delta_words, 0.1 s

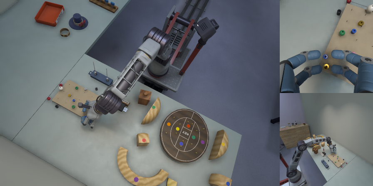R -162 930 276, -51 86 2, 3 0 100, 21, tips 18 -19 130, 18 18 130, -18 18 130, -18 -18 130. Base. Camera 1781, 11 91 41, 99 -12 0

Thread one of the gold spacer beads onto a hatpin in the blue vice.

R down 12 away 1 open 1t500500500i500501500m500501500r500499500
